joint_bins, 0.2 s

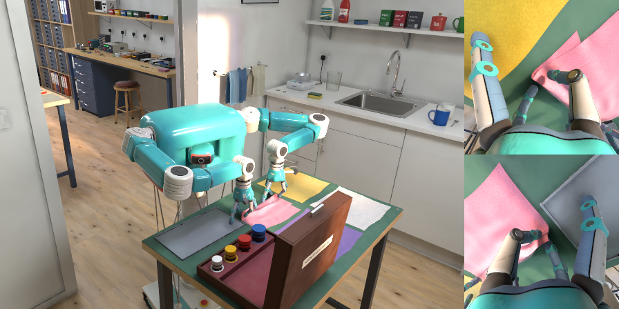R joints 86 18 -78 103 -102 86 88, 352 31 19, 6 2 -100, -97 -23 -7, 1, tips 0 -8 121, 76 0 122, 0 6 120, -76 0 122. L joints 67 70 -70 142 -103 84 100, 302 240 23, 4 0 -100, 97 23 4, 25, tips 0 20 122, 89 0 114, 0 -18 122, -87 0 116. Torso joints 360. Base. Camera 1352 -756 847, -74 53 -41, 58 82 2

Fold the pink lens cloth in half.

128 128 128 128 128 128 128 1 128 128 128 128 128 128 128 128 128 128 128 128 129 128 129 126 133 128 126 80 128 128 128 131 128 125 128 128 128 128 128 128 128 128 128 128
